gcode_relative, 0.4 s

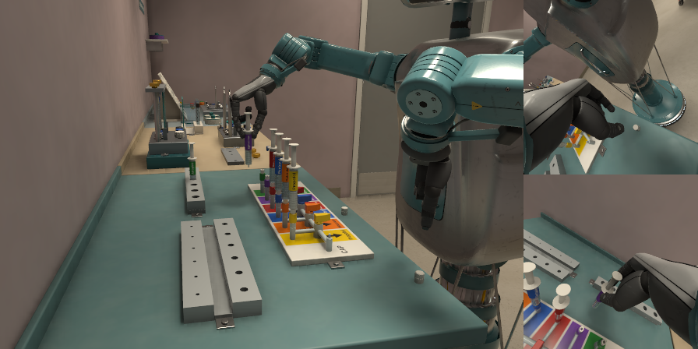R 509 -112 176, 2 26 -96, 99 9 5, 2, tips 15 35 123, 16 59 125, 7 45 63. L 268 273 113, 0 0 -100, 41 91 0, 16, tips 15 -25 125, 16 -69 125, 6 -43 74. Base. Camera 573 833 335, -10 -96 -26, -99 10 0

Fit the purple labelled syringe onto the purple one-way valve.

T1 G91 G1 X-32.8 Y-4.0 Z-6.2 A0.1 B-0.5 C-0.2 S0.0
T2 G91 G1 X0.0 Y0.0 Z0.0 A0.0 B0.0 C0.0 S15.9
